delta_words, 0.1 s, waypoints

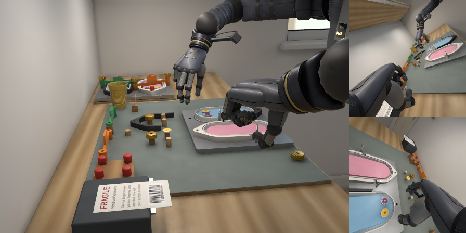R 43 266 940, -8 100 3, -51 -1 -86, 67, tips 15 7 124, 24 88 126, 6 90 125, -10 40 66, -21 39 59. L 113 214 513, -22 91 34, 50 40 -76, 13, tips 17 -27 106, 18 -66 107, 6 -44 74, -10 -40 66, -21 -39 60. Base. Camera 360, -1 33 94, 100 3 0

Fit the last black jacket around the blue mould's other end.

R left 43 down 9 near 22 tipaway 2 ccw 4 tipleft 5 close 24t500514500i500489500m500488500r500500500l500500500 L near 1 open 1t500501501i500500501m500500500r500500499l500500500 B500500500
